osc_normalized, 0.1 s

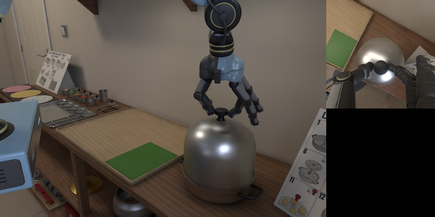R 670 -9 1074, 19 18 -97, 74 -67 1, 35, tips 0 -30 175, 30 103 174, 0 29 178, -30 95 177. Camera 260 -597 1328, 34 88 -34, 93 -37 -1

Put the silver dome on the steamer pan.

[0.002, 0.001, 0.033, 0.000, 0.000, 0.000, 0.53, 0.000, 0.000, 0.000, 0.000, 0.008, -0.004, 0.000, 0.008, -0.001, 0.000, 0.016, -0.010]
